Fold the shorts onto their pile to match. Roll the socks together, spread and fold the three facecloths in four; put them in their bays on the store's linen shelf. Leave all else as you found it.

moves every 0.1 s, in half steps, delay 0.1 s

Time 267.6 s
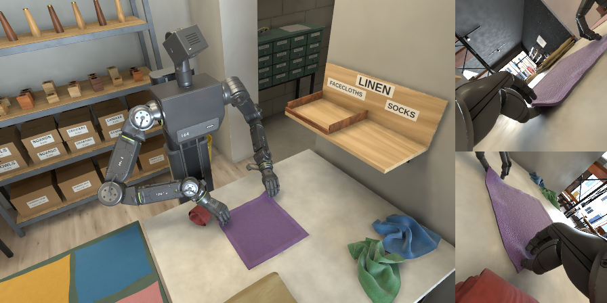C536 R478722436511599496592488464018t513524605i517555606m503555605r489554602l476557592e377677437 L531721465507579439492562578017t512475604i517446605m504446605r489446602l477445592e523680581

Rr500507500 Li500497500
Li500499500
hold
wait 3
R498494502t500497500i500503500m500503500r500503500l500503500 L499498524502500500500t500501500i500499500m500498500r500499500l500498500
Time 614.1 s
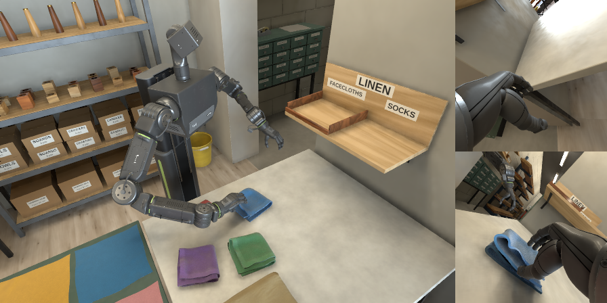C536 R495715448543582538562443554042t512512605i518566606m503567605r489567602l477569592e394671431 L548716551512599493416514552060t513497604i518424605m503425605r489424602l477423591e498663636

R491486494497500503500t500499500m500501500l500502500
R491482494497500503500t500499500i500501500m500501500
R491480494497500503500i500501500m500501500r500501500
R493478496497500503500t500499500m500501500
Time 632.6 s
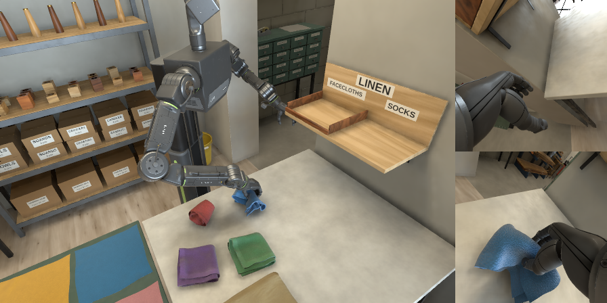C536 R509711458500600500577500564017t513528603i517558605m503557605r490555602l477554592e427637423 L567688563512599494411514543060t513497604i518424605m503425605r489424602l477423591e508634643

R498488500
hold
hold
hold
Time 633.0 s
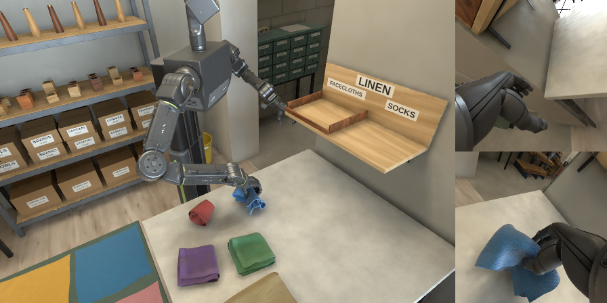C536 R509709458500600500577500564017t513528603i517558605m503557605r490555602l477554592e427636423 L567688563512599494411514543060t513497604i518424605m503425605r489424602l477423591e508634643

hold
hold
hold
hold
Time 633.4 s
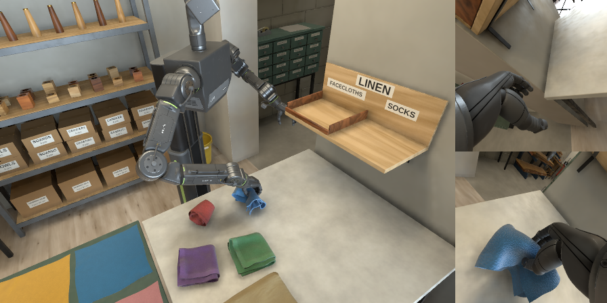C536 R509709458500600500577500564017t513528603i517558605m503557605r490555602l477554592e427636423 L567688563512599494411514543060t513497604i518424605m503425605r489424602l477423591e508634643

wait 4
R502476502500502500500
R507452504
R513424505502504498500
R519404506503506497500
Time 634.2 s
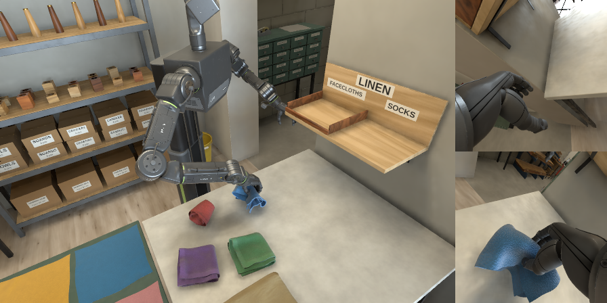C536 R510705458500600500578500563017t513528603i517558605m503557605r490555602l477554592e427635422 L567688563512599494411514543060t513497604i518424605m503425605r489424602l477423591e508634643

R523392507503508497500
R525388508503508497500
R529386508503506497500
R530386511503506497500m500495499
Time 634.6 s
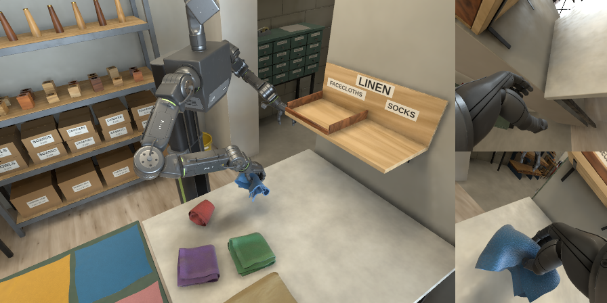C536 R515686459502600502580497560017t512528603i517558605m503557605r490555602l477554592e428629418 L567688563512599494411514543060t513497604i518424605m503425605r489424602l477423591e508634643

R532388513503506497500
R533388516503506497500
R535388516503506495500i500491499r500497500
R537388518
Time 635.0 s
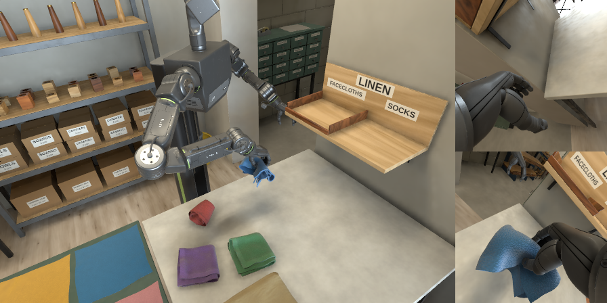C536 R519670461504600503582495557016t512528603i517557605m503557605r490555602l477554592e431627416 L567688563512599494411514543060t513497604i518424605m503425605r489424602l477423591e508634643

R539388519503504495500i500491498
R540390521503506497500t502515495m501495498r500497499l500499500
R544392524503506497500
R545394526503506497500e588490491
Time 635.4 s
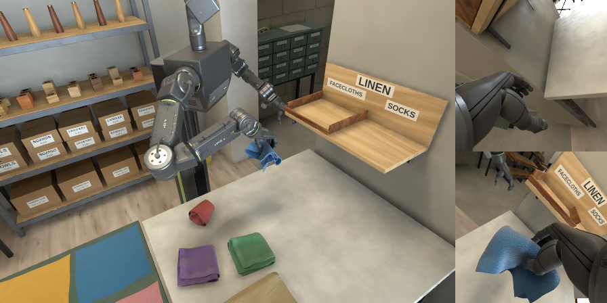C536 R526652464506600504583493555016t512528603i517556605m503556605r489554603l477554592e439628415 L567688563512599494411514543060t513497604i518424605m503425605r489424602l477423591e508634643

R547398527503506497500m500495499e589468485
R549402529503506495500e590448483
R552402532e592436483
R556402535503504497500i500491498l500499500e593422486
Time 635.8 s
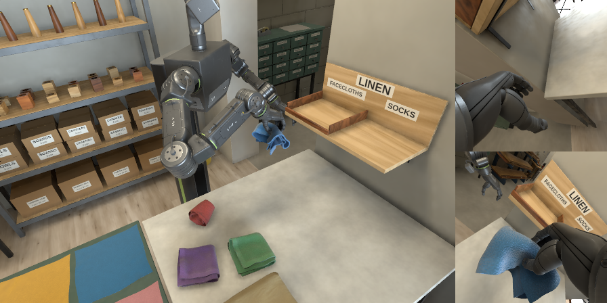C536 R535634469508600505585490552016t511528603i517556605m503556605r489554603l477553592e458622413 L567688563512599494411514543060t513497604i518424605m503425605r489424602l477423591e508634643

R561400540503504497500e596414492
R563400547503506497500m500494498e598404501
R567404551t503516495r500497500e594396508
R570414554501506496500e588392517
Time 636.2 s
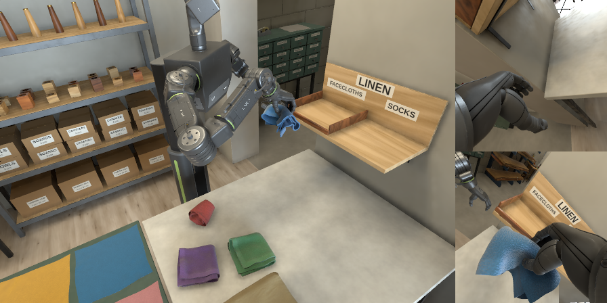C536 R546619476509599506586489550016t511527603i518556605m503556605r489554603l477553592e474608412 L567688563512599494411514543060t513497604i518424605m503425605r489424602l477423591e508634643

R573432557501504494500e581410524
R575452557501506494500r500497499e582436536
R579474560501504496500i499491497l500499500
R583486561500502500500m500494498
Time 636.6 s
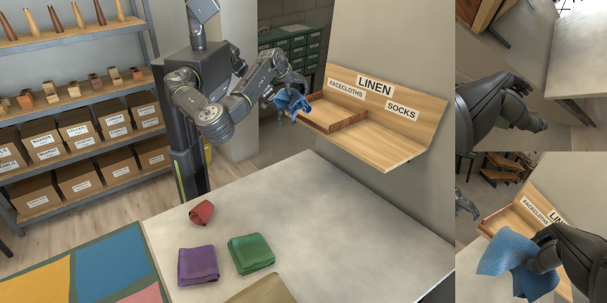C536 R558610485511599506587487547016t511528604i518556605m503556605r489553603l477552592e487595417 L567688563512599494411514543060t513497604i518424605m503425605r489424602l477423591e508634643

R586496564
R590500567
R591504571500500500500
R591506571
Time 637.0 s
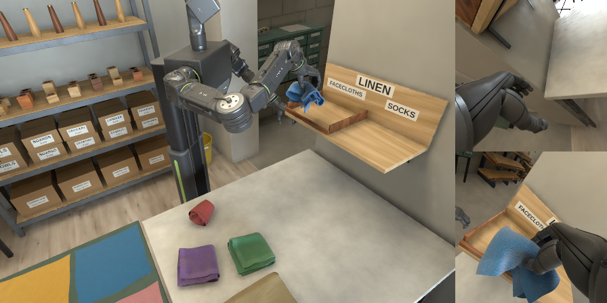C536 R571609494510599506587489547016t511528604i517556605m503556605r489553603l476552592e498594425 L567688563512599494411514543060t513497604i518424605m503425605r489424602l477423591e508634643

R578508562498500500500
R561506548
R537504529
hold
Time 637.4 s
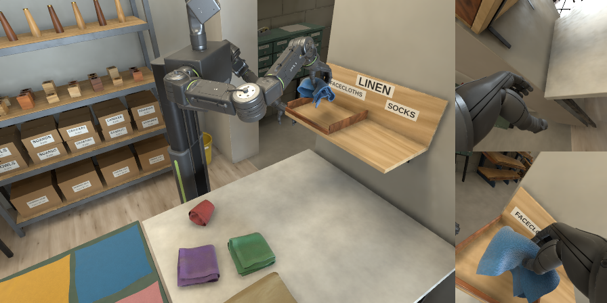C536 R583611504509600505587490548016t511527604i517556605m503556605r489553603l476552592e510593437 L567688563512599494411514543060t513497604i518424605m503425605r489424602l477423591e508634643

R503500503
hold
hold
hold
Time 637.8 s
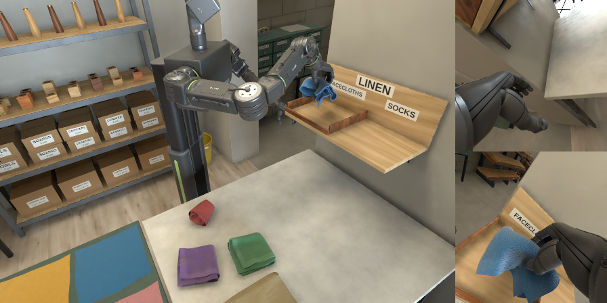C536 R585611505509599505587489548016t511527604i517556605m503556605r489553603l476552592e511593439 L567688563512599494411514543060t513497604i518424605m503425605r489424602l477423591e508634643

R500506502
R502516502
R503528503502502498500e502512500
R505534503
R507540504503502497500
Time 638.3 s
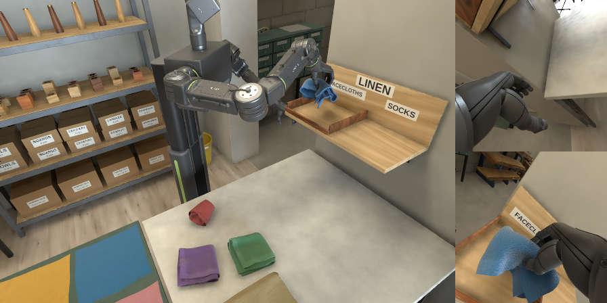C536 R586613505510599505587489548016t511527604i517556605m503556605r489553603l476552592e511594440 L567688563512599494411514543060t513497604i518424605m503425605r489424602l477423591e508634643

R509542506
R509542506503500497500
R509542506
R509542506
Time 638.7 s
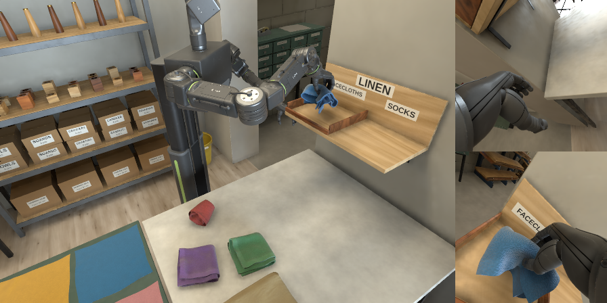C536 R588621506511599506587487547016t511527604i517556605m503556605r489553603l476552592e512599440 L567688563512599494411514543060t513497604i518424605m503425605r489424602l477423591e508634643

R509542506
R509542506500500498500
R509540506
R513540507
